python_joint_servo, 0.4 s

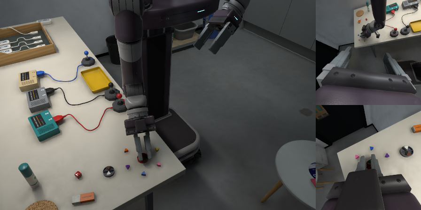R joints 30 68 26 87 -12 -51 0, 505 -407 28, 72 -23 -66, -31 -95 -1, 18. L joints -24 15 39 93 85 40 19, 412 -125 294, 8 -73 -68, -91 22 -34, 94. Torso joints 812. Camera 910 -610 644, -64 39 -66, 52 85 1
right.servo_j([0.529, 1.187, 0.462, 1.525, -0.211, -0.888, 0.001])
right.gripper.move(0.018)
left.servo_j([-0.421, 0.253, 0.689, 1.626, 1.487, 0.695, 0.337])
left.gripper.move(0.094)
torso.move(0.812)

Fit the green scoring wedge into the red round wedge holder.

right.servo_j([0.531, 1.085, 0.478, 1.612, -0.213, -0.888, 0.001])
right.gripper.move(0.030)
left.servo_j([-0.421, 0.252, 0.689, 1.627, 1.488, 0.695, 0.336])
